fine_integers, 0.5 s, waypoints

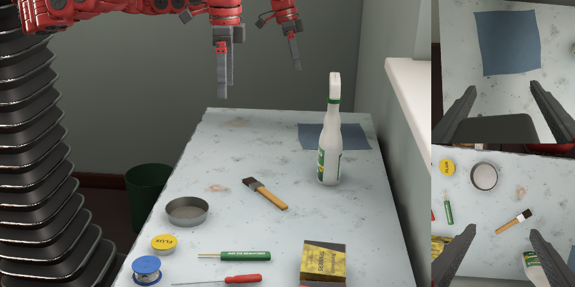R 631 -390 1171, 0 0 -100, 0 100 0, 80. L 774 102 1079, 26 -17 -95, 7 -98 20, 80. Camera 802 -1464 1526, -16 90 -41, 99 17 -2
63147,-39049,117084,-32,-31402,-11,8000,77389,10221,107886,29252,1383,3750,8000

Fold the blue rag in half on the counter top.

63131,-39103,117031,-32,-31406,-11,8000,79618,5547,98815,28933,3165,7015,8000
